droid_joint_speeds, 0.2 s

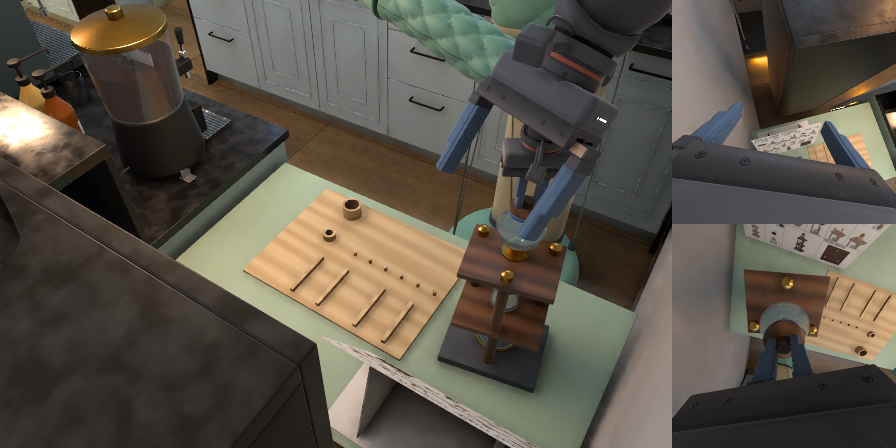R joints 98 3 -102 81 -81 80 -133, 774 238 441, 0 0 -100, 50 -87 0, 18. L joints 124 -12 134 51 71 62 123, 1131 298 773, 56 -20 -81, -40 -91 -6, 110. Torso joints 902. Camera 1534 449 1164, -53 -46 -72, -60 80 -7

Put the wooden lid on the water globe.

[0.00, 0.00, 0.00, 0.00, 0.00, 0.00, 0.00, 0.67, 0.00, 0.00, 0.00, 0.00, 0.00, 0.00, 0.00, 0.00, 0.000]
